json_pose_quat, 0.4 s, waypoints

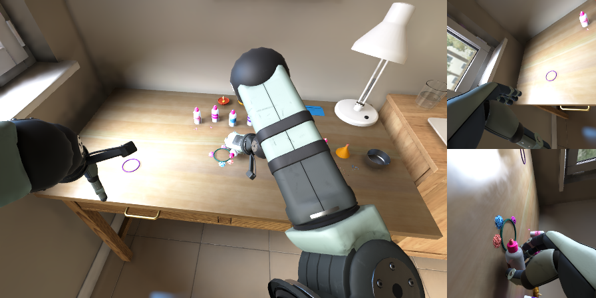R 514 -427 24, 29 -42 -86, 91 40 12, 23, tips 13 22 104, 18 57 106, 3 58 105, -11 53 102. L 488 -15 235, 0 0 -100, -100 0 0, 81, tips 13 10 103, 18 -89 104, 3 -89 105, -11 -90 102. Camera 117 -52 616, 53 -42 -74, -62 -78 0
{"right": {"position": [0.514, -0.427, 0.024], "rotation": [0.248, 0.541, 0.798, -0.093], "gripper": 0.023, "thumb": [0.013, 0.022, 0.104], "index": [0.018, 0.057, 0.106], "middle": [0.003, 0.058, 0.105], "ring": [-0.011, 0.053, 0.102]}, "left": {"position": [0.488, -0.015, 0.235], "rotation": [0.000, -0.707, 0.707, 0.002], "gripper": 0.081, "thumb": [0.013, 0.010, 0.103], "index": [0.018, -0.089, 0.104], "middle": [0.003, -0.089, 0.105], "ring": [-0.011, -0.090, 0.102]}}

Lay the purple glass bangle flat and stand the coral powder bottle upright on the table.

{"right": {"position": [0.514, -0.426, 0.051], "gripper": 0.008, "thumb": [0.013, 0.032, 0.102], "index": [0.018, 0.050, 0.104], "middle": [0.003, 0.054, 0.104], "ring": [-0.011, 0.052, 0.102]}, "left": {"position": [0.488, -0.014, 0.235], "rotation": [0.000, -0.707, 0.707, 0.001]}}
